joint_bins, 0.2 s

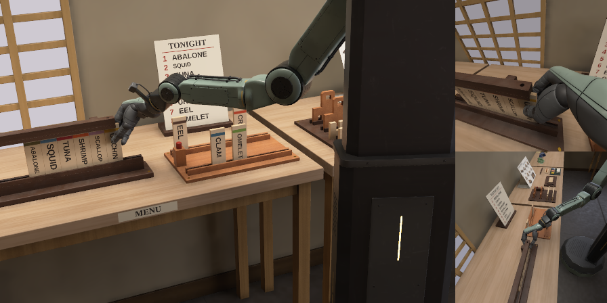R joints -65 28 60 -8 -35 61, 382 710 123, -19 60 -78, 93 36 5, 7, tips 20 40 148, 27 67 150, 5 66 150, -16 59 145. Torso joints 826. Camera -1300 333 757, 92 2 -38, 1 -100 -4

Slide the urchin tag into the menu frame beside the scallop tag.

128 127 130 128 127 128 26 128 125 128 128 130 128 128 131 128 128 130 128 128
